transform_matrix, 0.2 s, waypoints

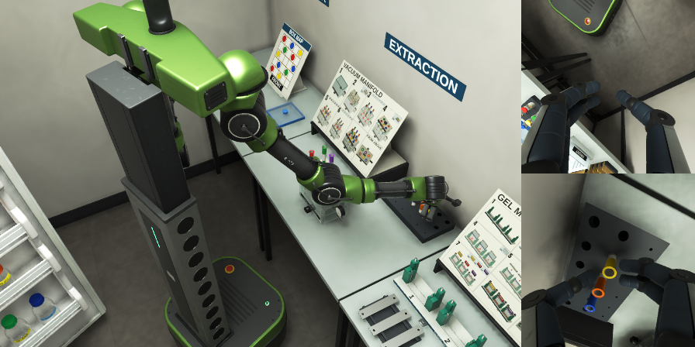R 608 -566 873, 12 2 -99, -98 -18 -12, 27, tips 0 -23 130, 12 22 130, -12 21 131. L 203 481 946, 7 -12 -99, -50 86 -14, 22, tips 0 20 146, 12 -19 146, -12 -18 146. Base. Camera -482 -950 2148, 45 54 -71, 72 -69 -7
right matrix: 0.184 -0.976 0.117 0.608 -0.983 -0.182 0.023 -0.566 -0.001 -0.119 -0.993 0.873; gripper: 0.027; thumb: 0.000 -0.023 0.130; index: 0.012 0.022 0.130; middle: -0.012 0.021 0.131
left matrix: -0.865 -0.498 0.069 0.203 -0.503 0.857 -0.117 0.481 -0.001 -0.136 -0.991 0.946; gripper: 0.022; thumb: 0.000 0.020 0.146; index: 0.012 -0.019 0.146; middle: -0.012 -0.018 0.146
base: 0.000 0.000 0.000

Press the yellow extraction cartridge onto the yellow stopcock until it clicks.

right matrix: 0.198 -0.973 0.118 0.608 -0.980 -0.196 0.023 -0.566 0.000 -0.120 -0.993 0.873; gripper: 0.025; thumb: 0.000 -0.020 0.130; index: 0.012 0.020 0.131; middle: -0.012 0.019 0.131
left matrix: -0.865 -0.498 0.067 0.203 -0.502 0.856 -0.119 0.481 0.002 -0.137 -0.991 0.946; middle: -0.012 -0.019 0.146
